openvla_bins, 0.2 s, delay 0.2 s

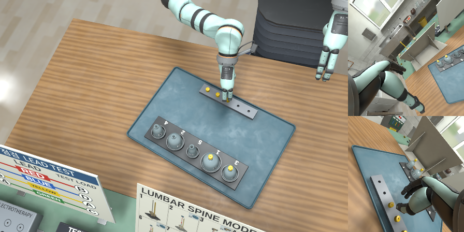R 177 -76 1146, 11 42 90, -18 90 -40, 22, tips 13 23 104, 20 57 105, 5 56 105. L 334 -130 780, 11 42 90, 26 -89 38, 81, tips 13 10 103, 18 -89 104, 3 -90 105. Camera 1103, -11 -41 -90

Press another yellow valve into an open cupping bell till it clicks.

128 128 130 128 128 128 69 128 128 128 128 128 128 128 128 128 128 128 128 128 128 128 255 128 128 128 128 128 128 128 128 128
